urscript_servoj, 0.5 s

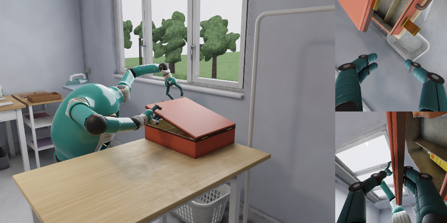R joints 104 66 -85 130 -65 -22 -19, 438 84 208, 23 97 7, -24 13 -96, 20, tips 0 -19 145, 12 17 146, -12 18 147. L joints 111 135 -68 119 -73 75 -158, 405 496 224, 43 5 -90, -90 -11 -43, 61, tips 0 40 145, 12 -38 147, -12 -38 147. Torso joints 354. Base. Camera 1080 -1417 624, -35 90 -25, 93 36 -1
servoj([1.8190, 1.1516, -1.4906, 2.2739, -1.1354, -0.3800, -0.3313]) # right
rq_move(216) # right
set_thumb([0.000, -0.019, 0.145]) # right
set_index([0.012, 0.017, 0.146]) # right
set_middle([-0.012, 0.018, 0.147]) # right
servoj([1.9328, 2.3531, -1.1862, 2.0791, -1.2813, 1.3033, -2.7582]) # left
rq_move(132) # left
set_thumb([0.000, 0.040, 0.145]) # left
set_index([0.012, -0.038, 0.147]) # left
set_middle([-0.012, -0.038, 0.147]) # left
set_torso([0.354])
set_base([0.000, 0.000, 0.0000])

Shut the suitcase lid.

servoj([1.8021, 1.1428, -1.4963, 2.2682, -1.1645, -0.3718, -0.3482]) # right
rq_move(219) # right
set_middle([-0.012, 0.013, 0.146]) # right
servoj([1.9335, 2.3548, -1.1862, 2.0803, -1.2808, 1.3031, -2.7583]) # left
set_thumb([0.000, 0.040, 0.146]) # left
set_middle([-0.012, -0.038, 0.146]) # left
